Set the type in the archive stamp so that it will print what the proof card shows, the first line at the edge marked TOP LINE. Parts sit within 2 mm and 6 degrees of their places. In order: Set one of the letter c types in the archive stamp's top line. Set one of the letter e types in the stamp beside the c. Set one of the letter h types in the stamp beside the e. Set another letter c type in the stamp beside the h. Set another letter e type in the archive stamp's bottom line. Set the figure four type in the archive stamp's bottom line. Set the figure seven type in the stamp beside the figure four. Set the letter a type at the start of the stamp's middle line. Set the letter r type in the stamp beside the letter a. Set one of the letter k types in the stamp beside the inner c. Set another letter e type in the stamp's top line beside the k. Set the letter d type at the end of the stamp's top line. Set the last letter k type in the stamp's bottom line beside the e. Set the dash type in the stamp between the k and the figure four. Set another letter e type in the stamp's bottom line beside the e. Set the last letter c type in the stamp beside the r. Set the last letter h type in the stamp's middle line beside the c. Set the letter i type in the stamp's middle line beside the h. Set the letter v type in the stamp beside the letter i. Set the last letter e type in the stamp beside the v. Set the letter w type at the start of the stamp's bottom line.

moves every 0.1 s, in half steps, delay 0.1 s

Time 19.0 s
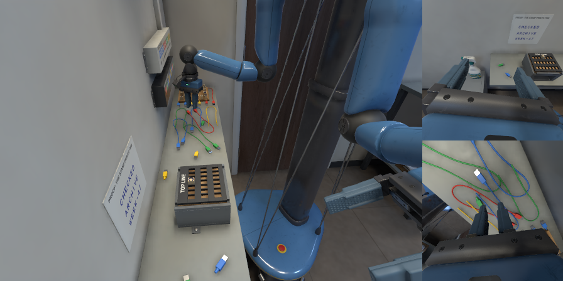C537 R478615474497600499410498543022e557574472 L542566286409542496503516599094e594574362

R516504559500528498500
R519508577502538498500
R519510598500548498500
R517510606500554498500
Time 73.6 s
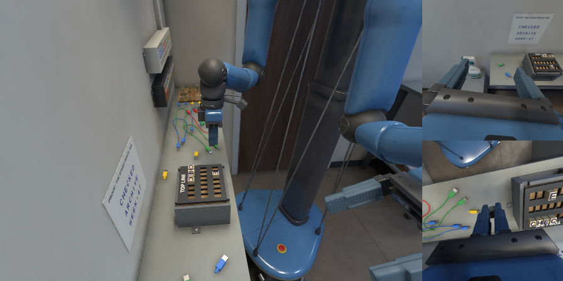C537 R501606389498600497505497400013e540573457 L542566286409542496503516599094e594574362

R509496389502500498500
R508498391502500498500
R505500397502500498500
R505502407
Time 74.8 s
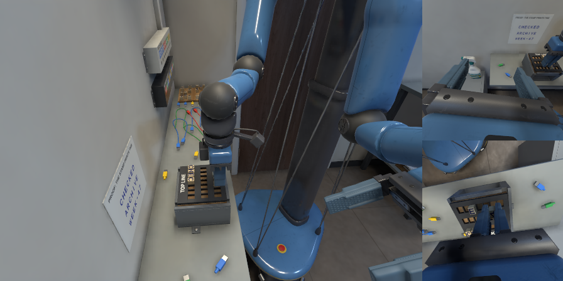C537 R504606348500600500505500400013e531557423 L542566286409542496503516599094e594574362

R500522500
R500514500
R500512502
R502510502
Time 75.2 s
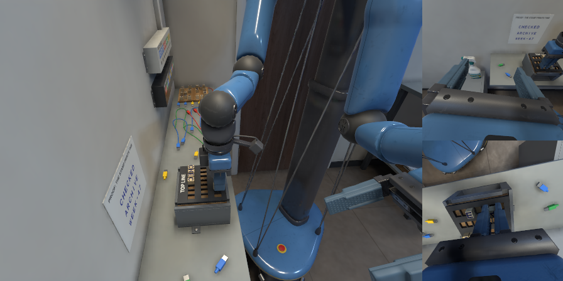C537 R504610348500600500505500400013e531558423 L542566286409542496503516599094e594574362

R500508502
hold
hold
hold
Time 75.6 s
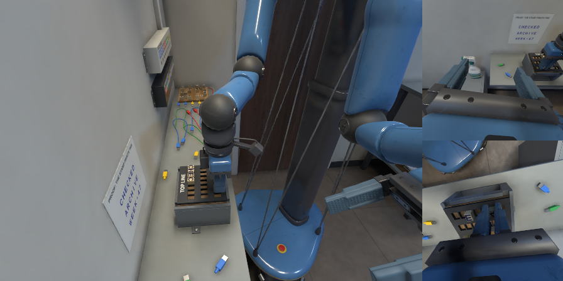C537 R504612348500600500505500400013e531558423 L542566286409542496503516599094e594574362

R500502502
R500506502500500500510
R500504502500500500509
hold
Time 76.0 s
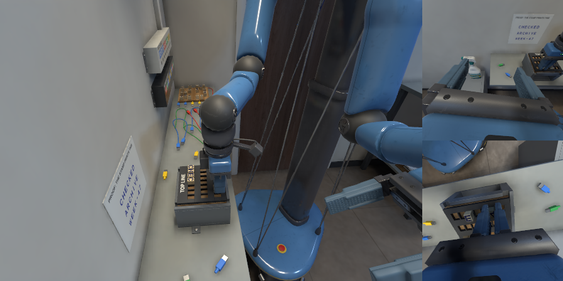C537 R504612348500600499505499400013e531558423 L542566286409542496503516599094e594574362

hold
R500496500
R502480500
R501464506
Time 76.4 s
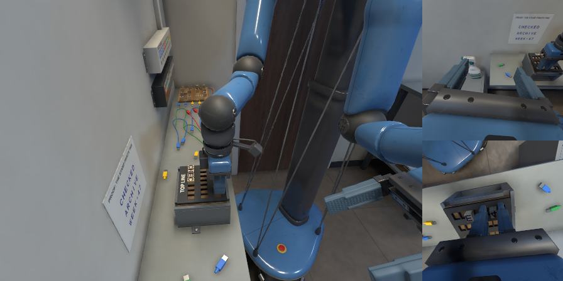C537 R504612348500600500505500400022e531558423 L542566286409542496503516599094e594574362

R498466538
R493478574
R491492594
R491500604
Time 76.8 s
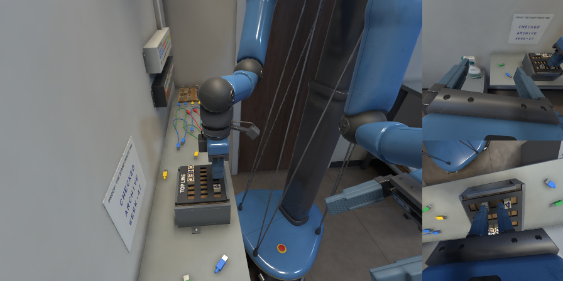C537 R503606359500600499505499400022e532562430 L542566286409542496503516599094e594574362

R492502607500500500500
R493502605
R493508605500500502500
R491512604
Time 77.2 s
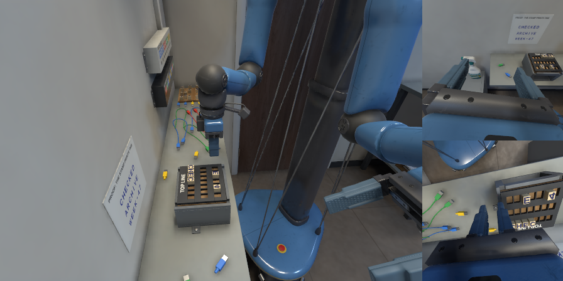C537 R501606382500600498505498400022e537570448 L542566286409542496503516599094e594574362

R486514605
R479514602502500498500
R466512597
R450508592
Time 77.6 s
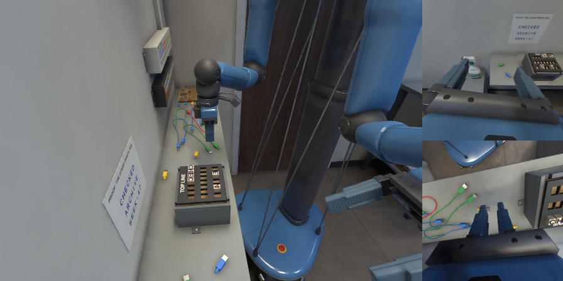C537 R497609405500600498505498400022e544574464 L542566286409542496503516599094e594574362

R441506586
R439504585504502501500
R446504591
R457506597502500500500
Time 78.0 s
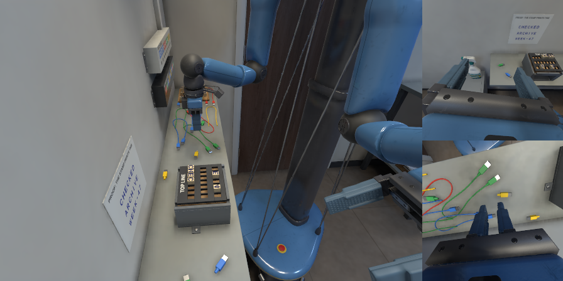C537 R485610424500600499504499400022e546574470 L542566286409542496503516599094e594574362

R469508600
R477508603502500500500
R484510605
R489510604
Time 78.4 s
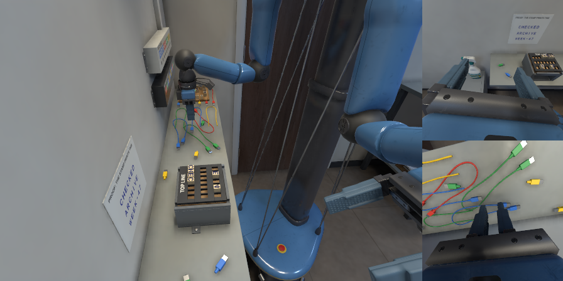C537 R478612447500600499504499400022e550574472 L542566286409542496503516599094e594574362

R491510604
R492510607
R492510607
R495510605
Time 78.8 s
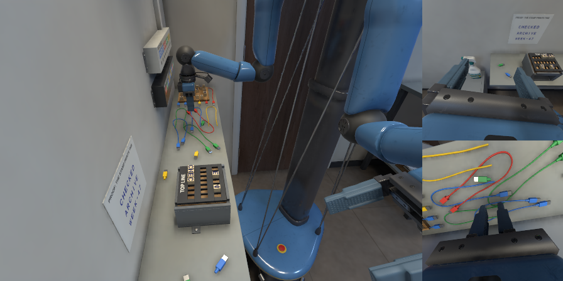C537 R477614470500600499504499400022e554574472 L542566286409542496503516599094e594574362

R493510605
R494512607
R500510608
R507510606
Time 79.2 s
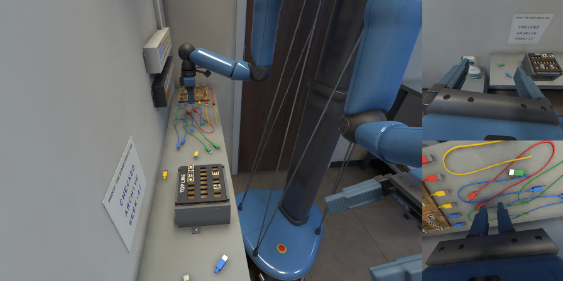C537 R476617493500600499504499400022e552574472 L542566286409542496503516599094e594574362

R515510603
R526510603
R530508602
R530508602
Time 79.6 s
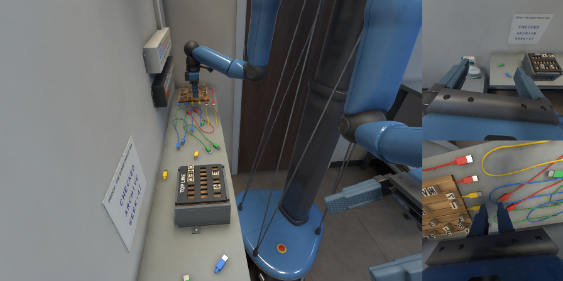C537 R481619516500600499504499400022e547574473 L542566286409542496503516599094e594574362

R531514596
R529520586
R520528559
R509532535
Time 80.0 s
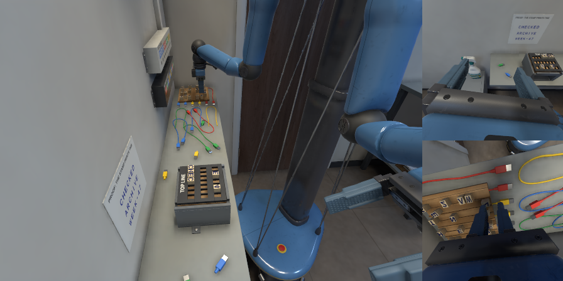C537 R487622535500600499504499400022e543574478 L542566286409542496503516599094e594574362

R503522515
hold
R500500500500502500500
hold
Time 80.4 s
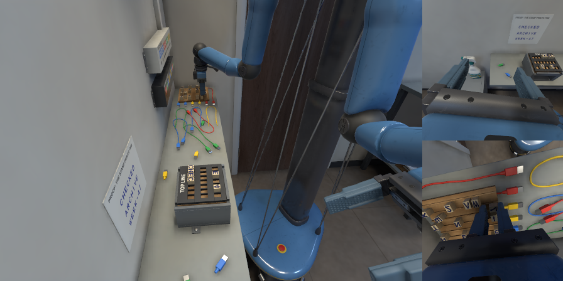C537 R488626538500600500504500400022e542574480 L542566286409542496503516599094e594574362

hold
R500512502
R498524500
R500522500
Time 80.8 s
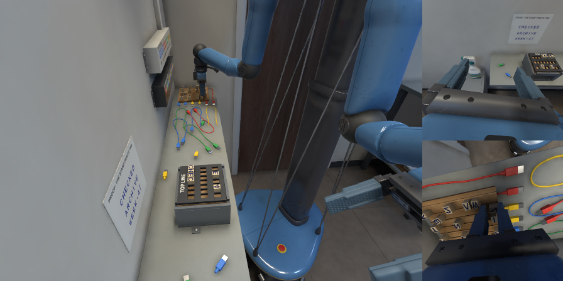C537 R488628538500600500504500400022e542574480 L542566286409542496503516599094e594574362

R500516500500500500491
R500510500
R500506500
hold
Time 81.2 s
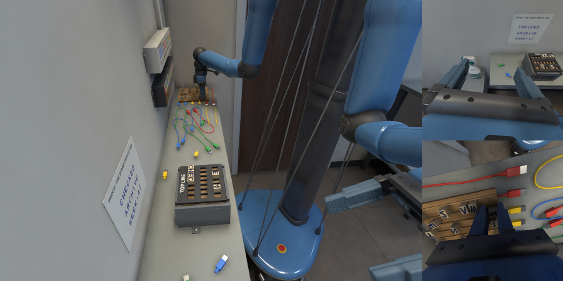C537 R488631538500600500504500400022e542574480 L542566286409542496503516599094e594574362

hold
hold
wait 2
R500486500
R500472500
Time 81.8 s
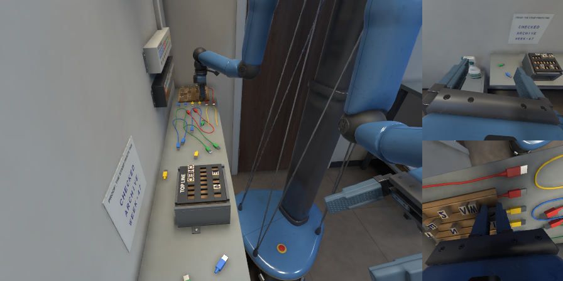C537 R488631538500600500504500400017e542574480 L542566286409542496503516599094e594574362

R500460500
R499454496500502500500
R488454469500506500500
R477462436500512500500
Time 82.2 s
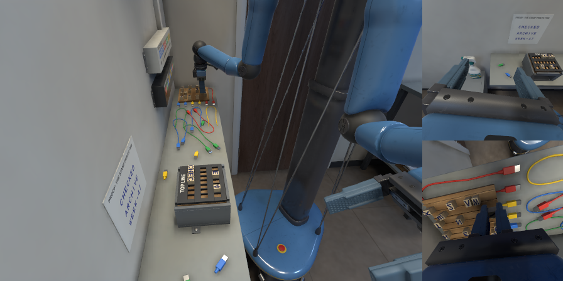C537 R487622537500600500502500400017e542574480 L542566286409542496503516599094e594574362

R469474414500518500500
R467486401500522500500
R468490397498524500500
R468490397498524500500
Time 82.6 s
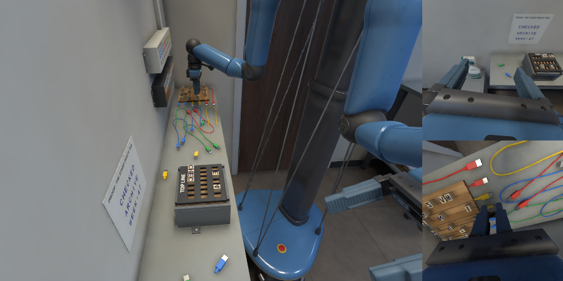C537 R481617517500600501488501401017e546574475 L542566286409542496503516599094e594574362

R474492397498526502500
R483492394498526502500
R492490392498524500500
R500490392498524500500
